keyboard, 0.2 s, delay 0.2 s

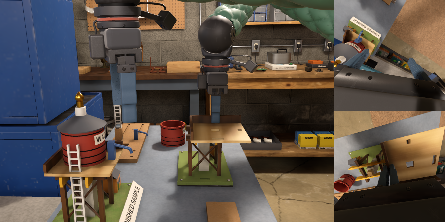R 119 222 757, 0 100 -1, -5 -1 -100, 5. L -73 118 485, 0 100 0, 28 0 -96, 110. Base. Camera 416, -1 26 97, 100 2 0

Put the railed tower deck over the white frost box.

R> a3 f3 w45 x5
